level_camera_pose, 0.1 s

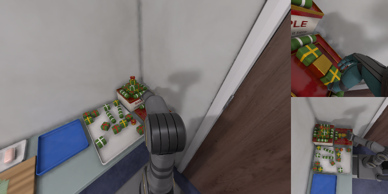R 90 500 505, 1 100 -1, 77 0 64, 53, tips 13 7 105, 18 72 106, 3 72 106. Base. Camera 560, 0 59 80, 100 0 0
R523625376501600499577500564053t500500500i500500500m500500500 B500500500

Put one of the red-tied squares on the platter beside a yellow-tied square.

R516619369501600499577500564053i500501500
